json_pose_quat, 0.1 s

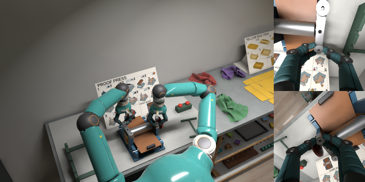R 383 -179 163, 1 -1 -100, 63 77 0, 14, tips 0 -16 145, 12 16 146, -12 16 146. L 493 -27 162, 0 0 -100, 7 100 0, 15, tips 0 17 145, 12 -17 147, -12 -15 146. Base. Camera -372 443 1177, 65 -42 -63, -54 -84 0
{"right": {"position": [0.383, -0.179, 0.163], "rotation": [0.007, 0.336, 0.942, -0.002], "gripper": 0.014, "thumb": [0.000, -0.016, 0.145], "index": [0.012, 0.016, 0.146], "middle": [-0.012, 0.016, 0.146]}, "left": {"position": [0.493, -0.027, 0.162], "rotation": [0.000, -0.037, -0.999, -0.002], "gripper": 0.015, "thumb": [0.000, 0.017, 0.145], "index": [0.012, -0.017, 0.147], "middle": [-0.012, -0.015, 0.146]}, "base": [0.000, 0.000, 0.000]}

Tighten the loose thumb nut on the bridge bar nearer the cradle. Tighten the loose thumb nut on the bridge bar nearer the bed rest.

{"right": {"position": [0.383, -0.178, 0.164], "rotation": [0.006, 0.561, 0.828, 0.000], "gripper": 0.000, "thumb": [0.000, 0.001, 0.137], "index": [0.012, 0.004, 0.141], "middle": [-0.012, 0.002, 0.141]}, "left": {"position": [0.494, -0.027, 0.162], "rotation": [0.000, -0.286, -0.958, -0.002], "gripper": 0.000, "thumb": [0.000, 0.001, 0.138], "index": [0.012, -0.003, 0.142], "middle": [-0.012, -0.005, 0.142]}}
